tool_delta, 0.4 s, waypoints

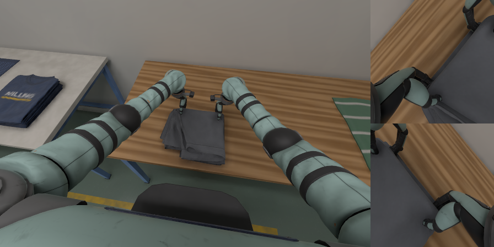R 162 620 442, -9 87 -49, 0 50 87, 14, tips 12 26 104, 17 52 105, 3 52 105. L -19 619 476, -7 86 -50, -25 -50 -83, 14, tips 13 -27 104, 17 -53 105, 4 -53 105. Base. Head 8 55. Camera 1472, 0 84 54, 100 0 0

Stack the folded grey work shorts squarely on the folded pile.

R500501499500500500511t500494500i501505500m500505500 L500499499500500500509t499504499i501494499m499495499
